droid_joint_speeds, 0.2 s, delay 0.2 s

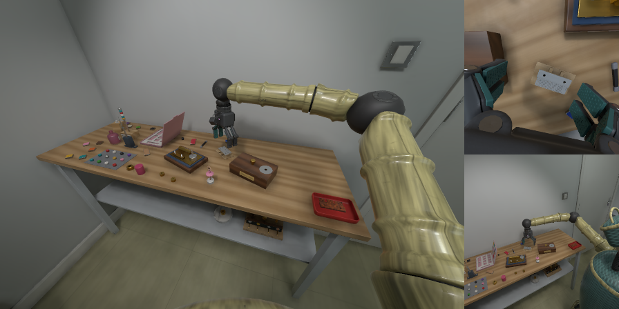R joints 111 23 80 87 110 90 -63, 787 12 97, -1 0 -100, 83 56 -1, 105. Torso joints 402. Head -2 35. Camera 138 -3 468, 82 -2 -57, -3 -100 0

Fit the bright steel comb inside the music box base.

[-0.03, -0.03, -0.02, -0.03, -0.01, -0.03, 0.03, 0.06, 0.001, 0.00, 0.00]
